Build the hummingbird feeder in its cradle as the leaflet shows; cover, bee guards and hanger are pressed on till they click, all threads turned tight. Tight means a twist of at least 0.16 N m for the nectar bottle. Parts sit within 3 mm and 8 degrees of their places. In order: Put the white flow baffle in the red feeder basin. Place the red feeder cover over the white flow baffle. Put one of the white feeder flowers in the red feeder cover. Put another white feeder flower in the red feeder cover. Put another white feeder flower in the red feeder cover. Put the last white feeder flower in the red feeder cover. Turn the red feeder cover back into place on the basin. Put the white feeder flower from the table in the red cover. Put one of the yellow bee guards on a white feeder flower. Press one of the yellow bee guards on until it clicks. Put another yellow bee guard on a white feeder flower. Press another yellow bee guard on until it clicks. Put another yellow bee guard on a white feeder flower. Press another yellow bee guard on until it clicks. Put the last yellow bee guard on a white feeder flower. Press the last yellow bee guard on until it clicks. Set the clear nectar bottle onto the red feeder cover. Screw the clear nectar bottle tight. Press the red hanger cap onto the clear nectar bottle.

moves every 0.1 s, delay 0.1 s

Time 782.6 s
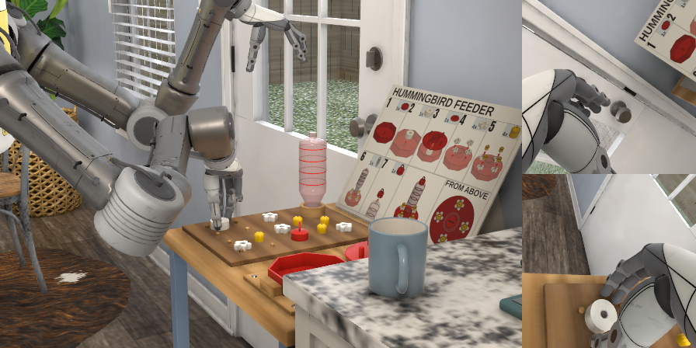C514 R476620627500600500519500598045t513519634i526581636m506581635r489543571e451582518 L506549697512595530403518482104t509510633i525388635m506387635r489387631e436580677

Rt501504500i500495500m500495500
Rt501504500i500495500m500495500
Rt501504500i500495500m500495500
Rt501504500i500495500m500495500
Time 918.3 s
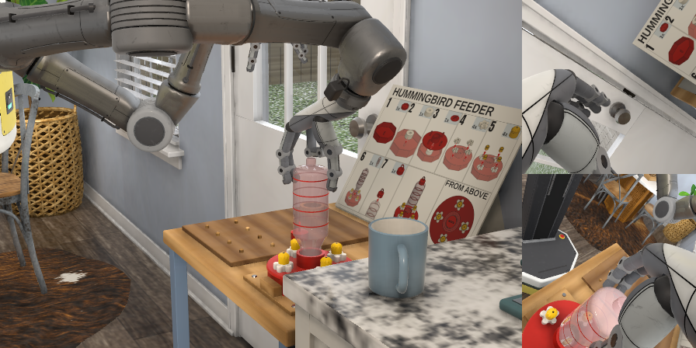C514 R516581554500600500429500571065t512510634i526592635m507591635r489543571e461512502 L507549696512595530403518483104t509510633i525388635m506387635r489387631e436580676

R499499501500500500500t501506500i499495500m500495500
hold
Rt501505500i500495500m500495500
Rt500499500i500495500m500495500
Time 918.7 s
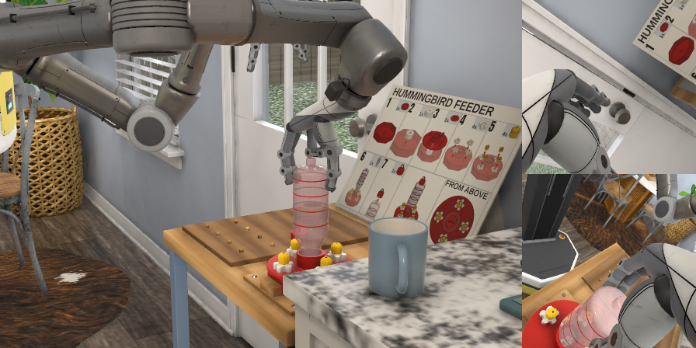C514 R516581554500600500429500571057t513514634i525588635m507587635r489543571e461512502 L507549696512595530403518483104t509510633i525388635m506387635r489387631e436580676

Ri500495500m500495500
Ri500495500m500499500
Rt500506500i500499500m500499500
R499499500t501514499i500498500m500497499r500500497
Rt501519498i500495499m500493498
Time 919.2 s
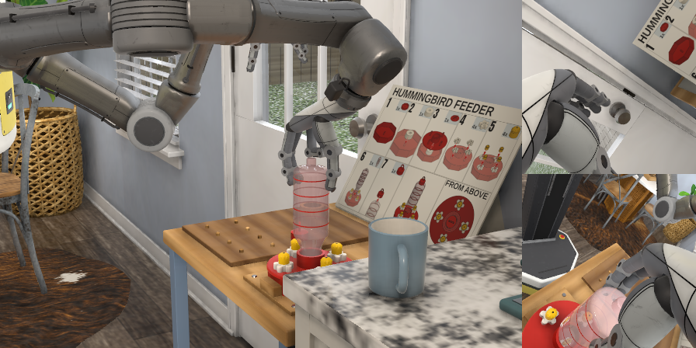C514 R516581554500600500429500571054t513513634i525583636m507584635r489543571e461512502 L507549696512595530403518483104t509510633i525388635m506387635r489387631e436580676

R498499501500501500500t501518498i499493499m500492498r500500497
R498499501500510500500t501518498i499490499m500490498r500500497e497497497
R498499501500522500500t501518498r500500497
R498499500500536500500t501518497r500500497
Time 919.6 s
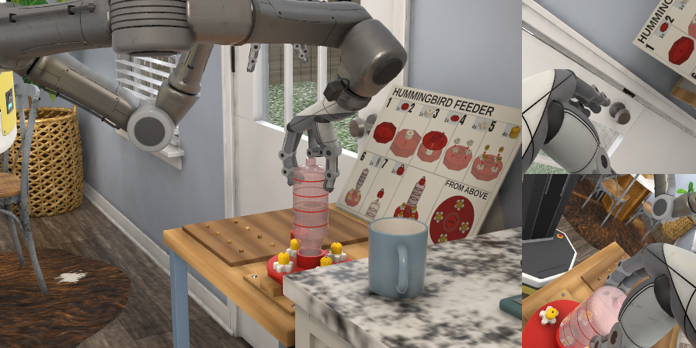C514 R516581554500600500433500575051t513517634i526584635m507584635r489543568e460511501 L507549696512595530403518483104t509510633i525388635m506387635r489387631e436580676

R498499500500546500500t501518497r500501497e473488472
R498500500500551500500t501518497r500501497
R498500500500552499500t501518497r500501497
R498500499500550499500t501518497r500501497e471480480
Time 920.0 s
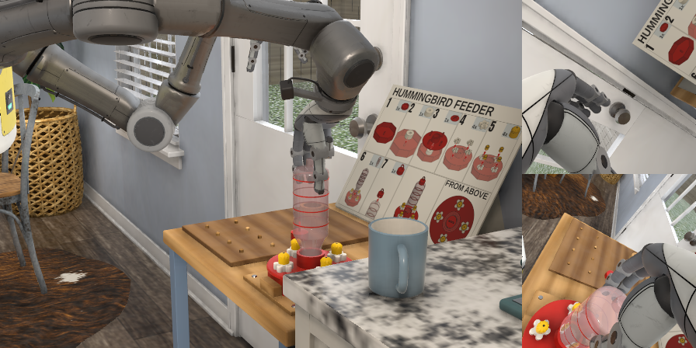C514 R516581554499600499487501599050t513517634i526583636m507583635r489544564e450506490 L507549696512595530403518483104t509510633i525388635m506387635r489387631e436580676

R498500499500546499500t501518497
R498500500500541499500t501518497r500501499e484477495
R498500500500536499500t501518497r500502499
R497500501500533499500t501518497e492500494
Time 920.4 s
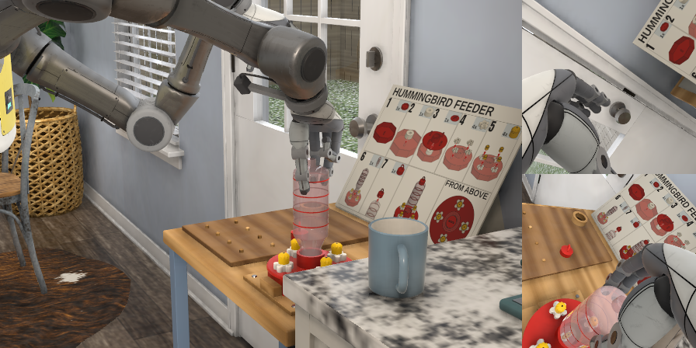C514 R517581553499600499552502586050t513517634i526583636m507583635r489545561e440497484 L507549696512595530403518483104t509510633i525388635m506387635r489387631e436580676

R497501501500535499500t501518497
R497500501500539499500t501518497
R498500501500543499500t501518497
R498501501499547499500t501518497
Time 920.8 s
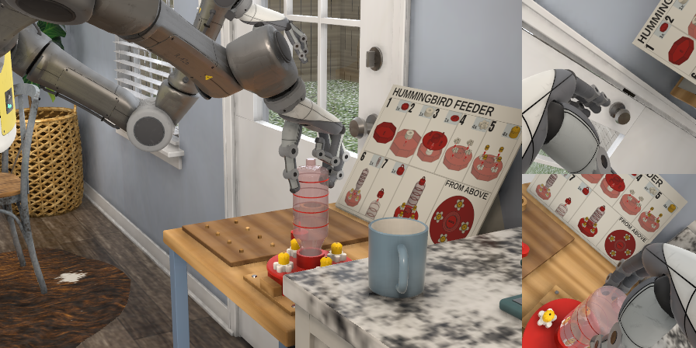C514 R516581553499600500587501549050t513517634i526583636m507583635r489547560e437499481 L507549696512595530403518483104t509510633i525388635m506387635r489387631e436580676

R498501501499551499500t501518497
R499500501499553500500t501518497
R499500501499552500500t501518497e537502532
R498500501499552500500t501518497
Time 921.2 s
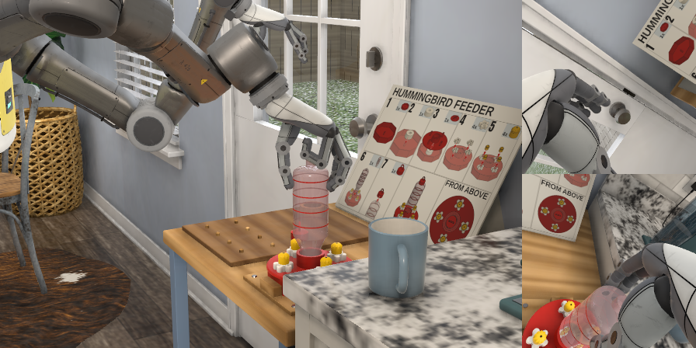C514 R516581554500600501598501480050t513517634i526583636m507583635r489547560e444503486 L507549696512595530403518483104t509510633i525388635m506387635r489387631e436580676

R498500501498553500500t501518497
R498500501498553501500t501518497e536502543
R498500502498553501500t501518497
R498500502499552501500t501518497e528503540
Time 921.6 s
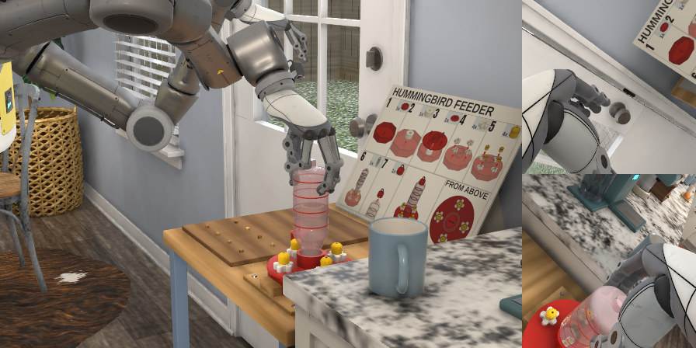C514 R516581553501600501558501418050t513517634i526583636m507583635r489547560e458503500 L507549696512595530403518483104t509510633i525388635m506387635r489387631e436580676

R498500501499550501500t501518497e523494540
R498500501499538501500t501518497e517487536
R498500501499524501500t502519497e510487526
R499499501499512501500t502519497
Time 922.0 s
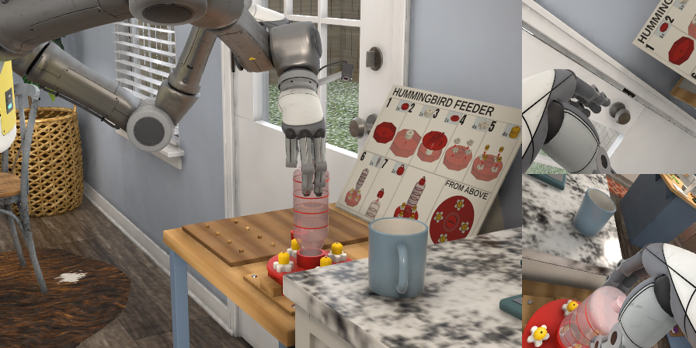C514 R516582554500600500495500400050t513516634i526583636m508583635r489547560e465500514 L507549696512595530403518483104t509510633i525388635m506387635r489387631e436580676

Rt502518497
Rt502518497m499492498
Rt502518497
Rt501514498i498493499m499494499
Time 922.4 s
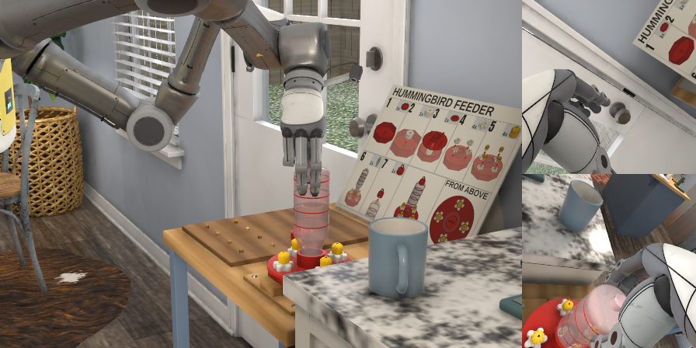C514 R516581554499600500486500401050t513517634i527583636m507582635r489547560e466498517 L507549696512595530403518483104t509510633i525388635m506387635r489387631e436580676

Rt500505500i499498500m500498500
R500499500t500499500i500501500m501500500e502496507
Rm501501500
Rt500499500i500501500
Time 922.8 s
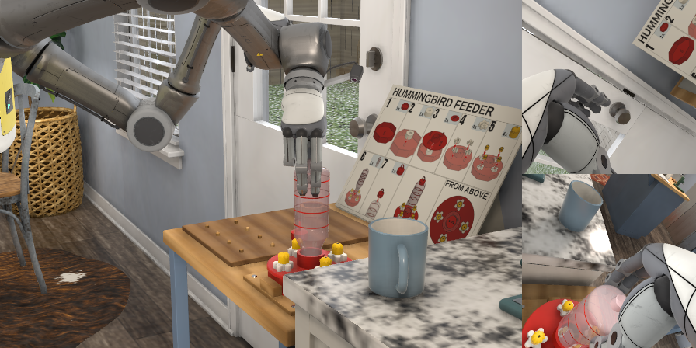C514 R516581554499600500486500401052t513515634i527584636m507583636r489547560e466497518 L507549696512595530403518483104t509510633i525388635m506387635r489387631e436580676

Ri500501500m500501500
R499498501t500498500i500503500m500503500
Rt499494500i500507500m500508500r500499503
R499496501i499506500m499508500r500497506e501495505
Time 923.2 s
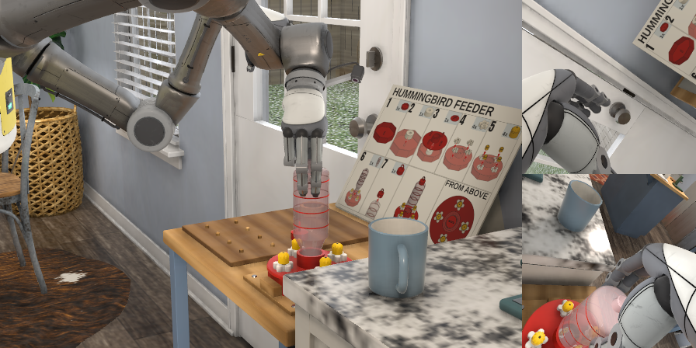C514 R516581554499600500485500401056t512513634i527586636m508586636r489547560e466497519 L507549696512595530403518483104t509510633i525388635m506387635r489387631e436580676

R499490501t500498500i499503500m499504500r500497507e500492505
R498483501t500501500r500498507e498489504
R498472501r500499505e495483504
R498463503500498500500e494480504
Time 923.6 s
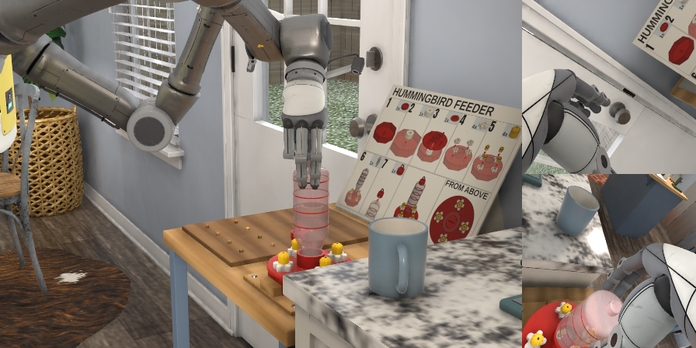C514 R516577554500600500485500401065t512510634i526591636m507591636r489543569e465493519 L507549696512595530403518483104t509510633i525388635m506387635r489387631e436580676

R499467518500487500500r500500502e497484508
R499480535500474500500e502490513
R499493547500468500500
R499501551500467500500
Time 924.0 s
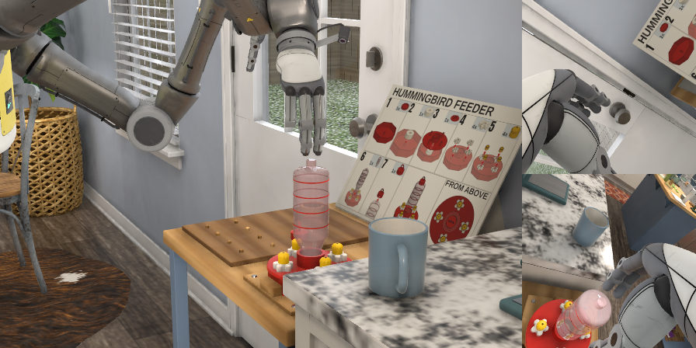C514 R516566563500600500509500400064t512511634i526591636m507591636r489543571e463486521 L507549696512595530403518483104t509510633i525388635m506387635r489387631e436580676

R499508550500467500500
R499512549500466500500
R499517547501466499500e510510517
R498522545501467499500e510513515
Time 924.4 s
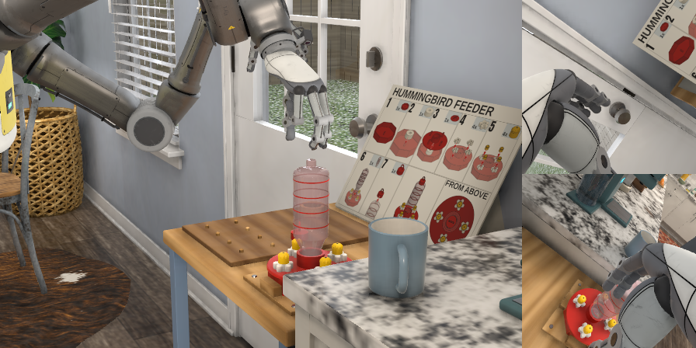C514 R516570584499600499555499416064t512511634i526591636m507591636r489543571e467487529 L507549696512595530403518483104t509510633i525388635m506387635r489387631e436580676

R498528541501467500500e510518511
R499534537502466500500e510523507
R499540531502466500500
R499543525502467500500
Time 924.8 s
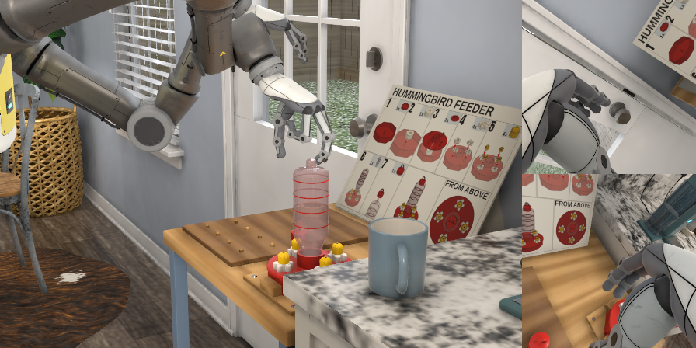C514 R515582601499600499588500452064t512511634i526591636m507591636r489543571e470493534 L507549696512595530403518483104t509510633i525388635m506387635r489387631e436580676

R499546518501467500500
R499547513502466499500e504533488
R498544508502466499500
R498537503502468500500
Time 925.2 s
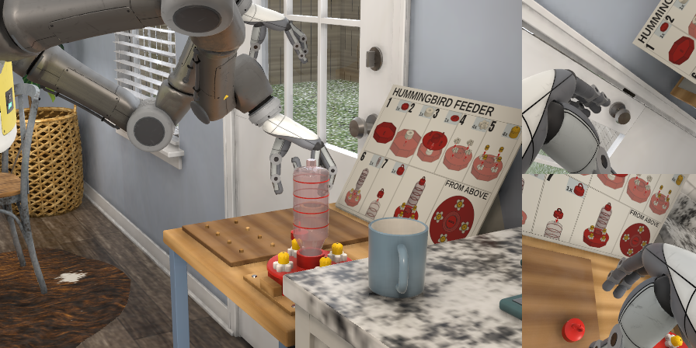C514 R515601608500600498600500498064t512511634i526591636m507591636r489543571e473505533 L507549696512595530403518483104t509510633i525388635m506387635r489387631e436580676

R499527500502474500500
R499518499502481500500
R499509499501489500500
hold
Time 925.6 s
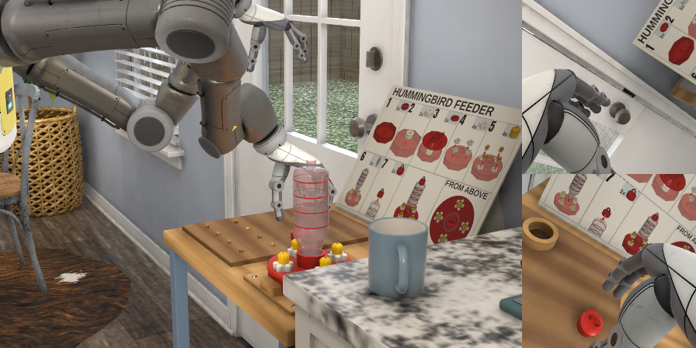C514 R515611609500600499595501532064t512511634i526591636m507591636r489543571e473514526 L507549696512595530403518483104t509510633i525388635m506387635r489387631e436580676

R499500500
hold
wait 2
R499500500
R500500500
